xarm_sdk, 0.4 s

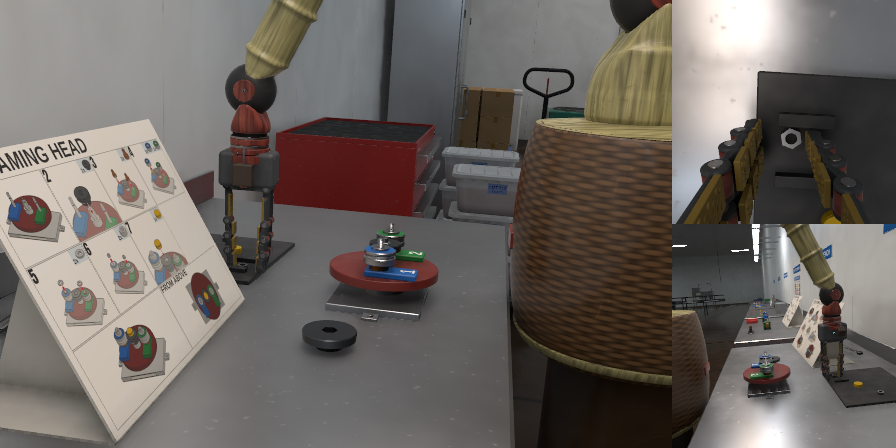R 634 29 31, 0 0 -100, 100 7 0, 38. Camera 264 1150 373, 19 -95 -23, -98 -20 5
arm.set_servo_cartesian([633.8, 28.5, 30.9, 180.0, 0.0, 94.2])
arm.set_gripper_position(247)

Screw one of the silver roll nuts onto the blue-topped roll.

arm.set_servo_cartesian([633.2, 28.2, 28.7, 180.0, -0.1, 94.2])
arm.set_gripper_position(48)
